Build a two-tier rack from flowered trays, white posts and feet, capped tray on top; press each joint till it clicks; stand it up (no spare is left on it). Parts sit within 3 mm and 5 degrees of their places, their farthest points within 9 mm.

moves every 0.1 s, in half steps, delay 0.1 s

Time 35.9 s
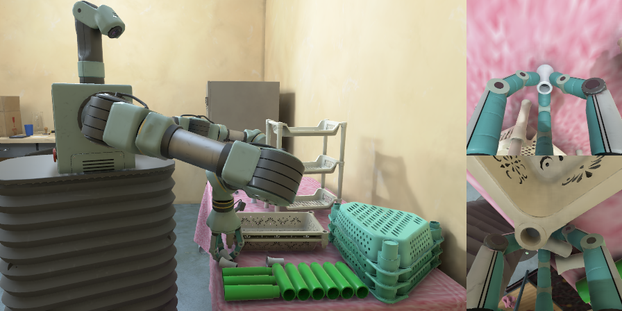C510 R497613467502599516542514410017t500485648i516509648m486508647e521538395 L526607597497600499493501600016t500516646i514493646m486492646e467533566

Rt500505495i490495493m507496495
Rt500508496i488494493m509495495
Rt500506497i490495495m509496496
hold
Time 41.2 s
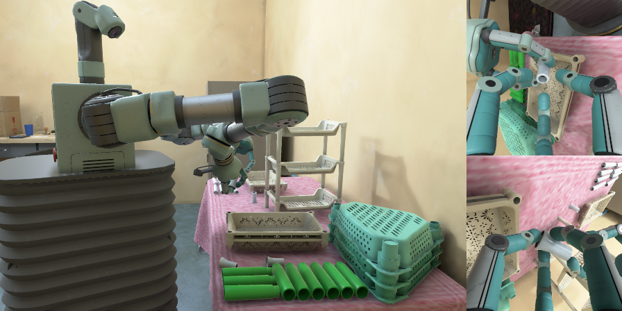C510 R502575513517573566532432566015t500486645i515508646m486508645e528504420 L506564523479572434441544567035t500526646i522487647m478487646e453537583

R499498497t499504498 L496526467
Rm511496495 L491524473505504503500
L492514485
Rt499503499
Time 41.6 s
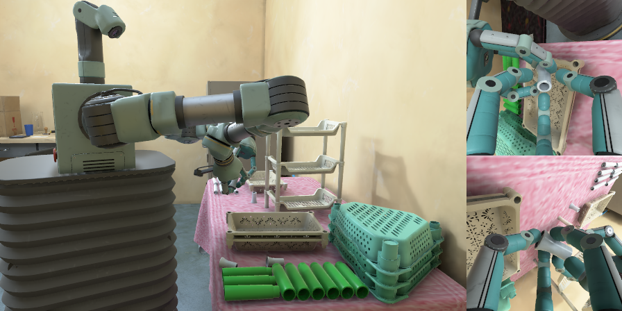C510 R503575512517573566532432566015t500487645i515508646m486508645e528504419 L505568518473574439442539572035t500526646i522487647m478487646e456537579

hold
Rm512496494
Rt499504498
Rt499504498 Lt500495501i493504500m505503501
Rt499504498 L496498498t500489501i489506500m509506501
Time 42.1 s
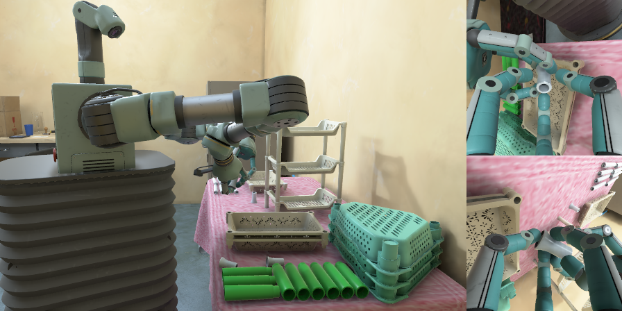C510 R503575512517573566532432566015t500486645i515508646m486508645e528504419 L505568518474574439442539572035t500525646i522487647m478487646e456537579

L496500498t500489500i489506499m510506500
Lt500495499i497502499m504503499
Lt500494497i492505496m508505496
Lt500489494i484509491m515509491
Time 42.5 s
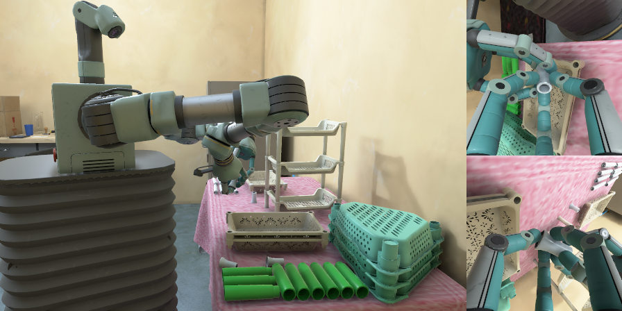C510 R503575512517573566532432566015t500487645i515508646m486508645e528504419 L505569518474574439442539572018t500516647i514492647m485491647e456537579

Lt500485492i479512487m521512487
Rt499503499 Lt500485492
Rt499503499
Rt499503499 Li481510488m519511488
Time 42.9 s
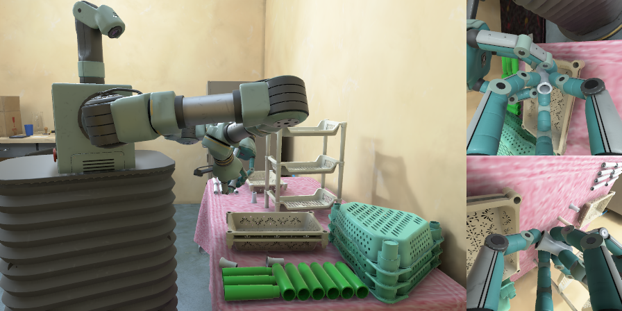C510 R503575512517573566532432566015t500487645i515509646m486508645e528504419 L505569518474574438442539572014t500515646i512493646m486492646e456537579

Rt499503498
Rt499503498
Rt499503499i491498497m510497496 Lt500487494i482510489m518511489
Rt500501500i496499499m504499498 Lt500489495i484508491m516510491
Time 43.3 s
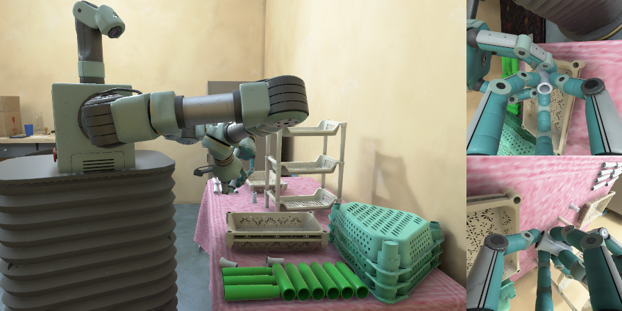C510 R503575512517573566532432566015t500486645i515509646m486508645e528504419 L505569518473574438442539572014t500515646i512493646m486492646e456537579

R496496498t500499500i501500500m499500500 Lt500490495i486508492m514509492
Rt500498500i501501500m498501500 Lt500491496i487507493m513508493
Rt500497500i503502500m498501500 Li488506493m513507493
R498496499t500496500i503502499m497502499 Lt500492496m512507493
R499496497t500492501i505503500m495503501 Li489506494m512507494
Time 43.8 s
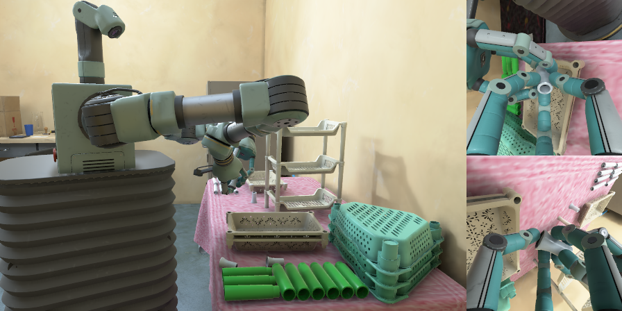C510 R503575512517573566532432566022t500483645i518510646m483509645e527504419 L505569518474574439442539572015t500516646i513493646m486492646e456537579

R496484487t500493501i503502500m495503501 L503492504m511507494
R491470469t500494501 L507488508501502498500i489505494m511506494
R488468447494510513500i501501500 L520500501513510487500
R491478428488524528500 L531518491528522471500
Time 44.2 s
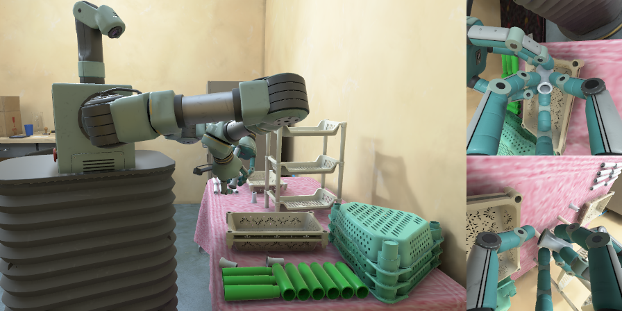C510 R502572508516574566534433566033t500476646i521512646m479512646e527501415 L507568519474576440444539573015t500516646i512493646m486492646e457535579

R493492416480540544500 L545536487540530460500t500492497i490505495
R494502405475550550500 L551548492546536456500
R495508403471556553500 L557554502549540460500
R493510403471560550500 L561558512550542462500
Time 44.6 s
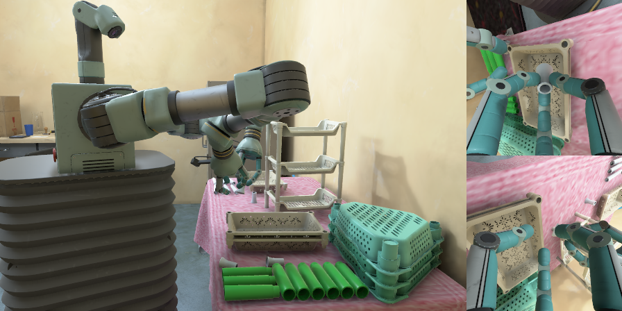C510 R501572492510585552566455560034t500475647i522512646m478512646e524497403 L515576518485593466468528591015t500516646i513493646m486492646e463529573

R493512403470562547500 L560560519551542465500
R493512403467562544500 L556560521552542468500
R495520408464564540500 L551560523540532478500
R495528415463566538500 L545562527524518487500
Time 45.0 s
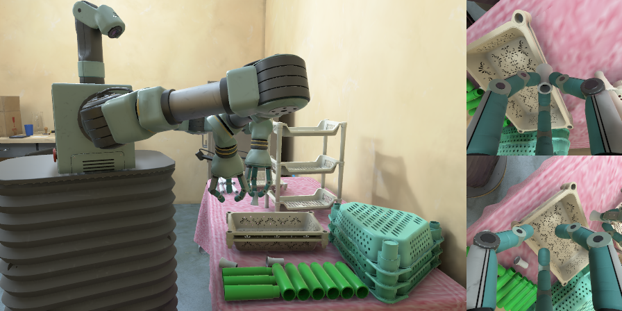C510 R500574477503593536590482539034t500475647i522512646m478512646e521497393 L525586522496600493493507600015t500516646i513493646m486492646e469526564

R495544426462568535500 L537566529
R496560440461568530500 L529568528
R496574449458568526500 L519564521
R497584456458566522500 L508558511
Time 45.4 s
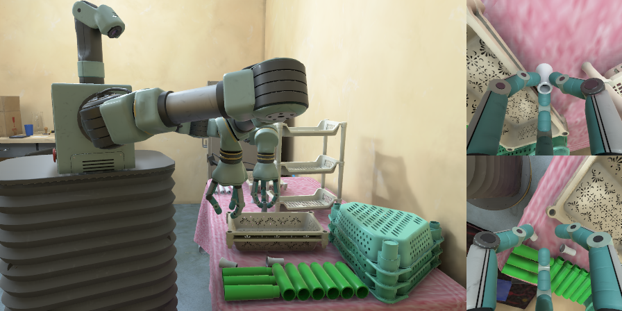C510 R500584463492599512600508496034t500475647i522512646m478512646e522501393 L532599527499600500498500600015t500516646i513493646m486492646e470532560

R495586462462560517500e518546540 L500540504
R493582470468548511500
R492558480479530505500
R494530490
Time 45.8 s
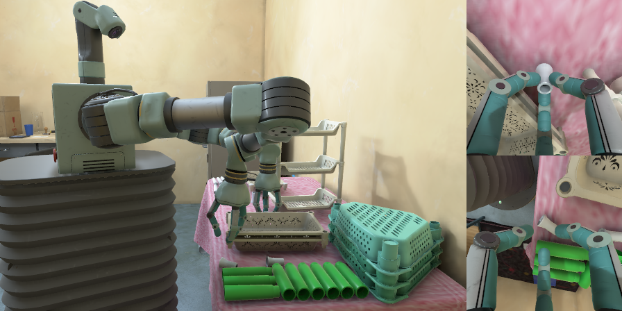C510 R499599457485599496592513464034t500475647i522512646m478512646e525509399 L533604527500600500498500600015t500516646i513493646m486492646e470535559

R496508498 L497498501
R497500501498502499500
hold
hold
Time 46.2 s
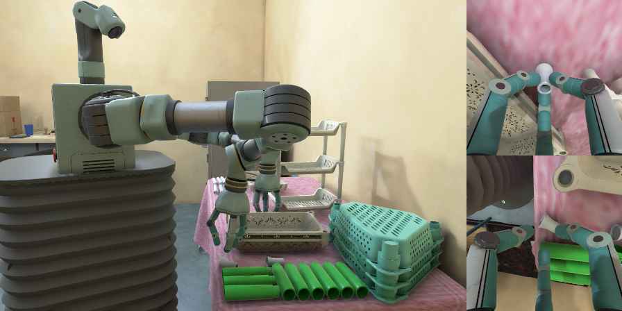C510 R499600456484599495591512462034t500475647i522512646m478512646e525510400 L533605527500600500498500600015t500516646i513493646m486492646e470535558

hold
hold
hold
R499496502
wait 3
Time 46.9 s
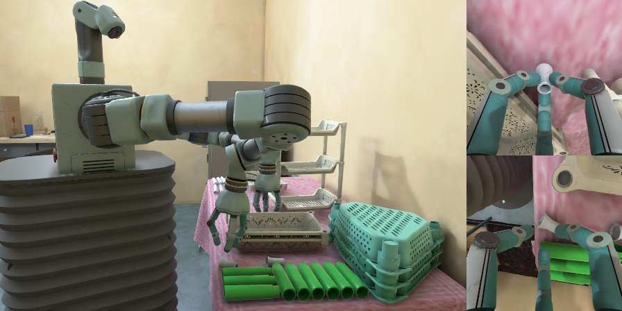C510 R499600456484599495591512462034t500475647i522512646m478512646e525510400 L533605527500600500498500600015t500516646i513493646m486492646e470535558

R493516501 L495502502500500496500
R489536499501498498500 L493506501500500491500
R487550498 L493510501
R488552496 L495510502
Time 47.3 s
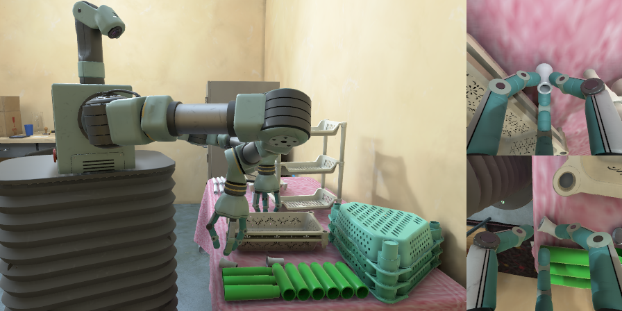C510 R498606456485599495592512462034t500475647i522512646m478512646e525513401 L532606527503600500498500600015t500516646i513493646m486492646e469536560

R490546497
R492538498 L497502501501500498500
R494522499
hold
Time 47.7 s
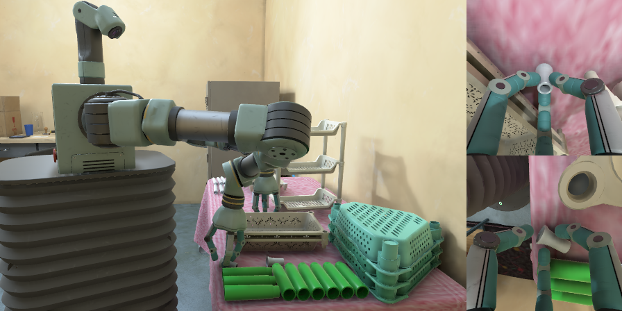C510 R497612456485599495592512462034t500475647i522512646m478512646e526519402 L533607527504600500498500600015t500516646i513493646m486492646e469537561

hold
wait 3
R497506501t500508500i493496500m506497500 Lt500492496i491506495m510507495
R498512499t500512500i490494500m510495500
Rt500512500i490494500m510495500
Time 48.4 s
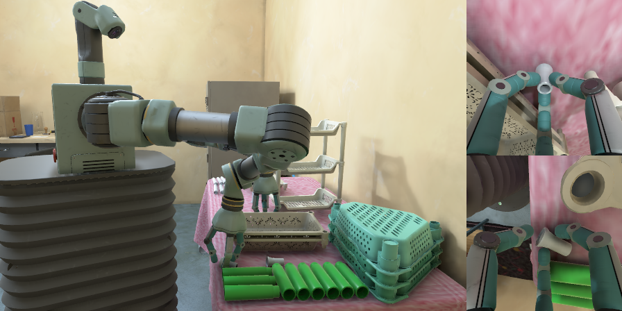C510 R497613456485599495592512462023t500481647i517510646m482510646e526520402 L532607528504600500498500600015t500516646i513493646m485492646e469537561

Rt500505500i495497500m509495500
Rt500501499i499500500m503499499
Rt500504498i496498498m507497496 L498496499
Rt500508496i491496496m511495493
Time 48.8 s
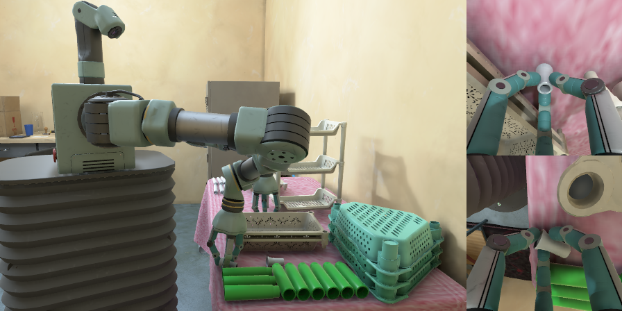C510 R497613456486599495592512462017t500485647i515507646m484508648e526520402 L532607528504600500498500600015t500516646i513493646m485492646e469537561

Rt500509496i489495495m513494493
hold
hold
R497478501 L497498501t500496498i495503497m505503497
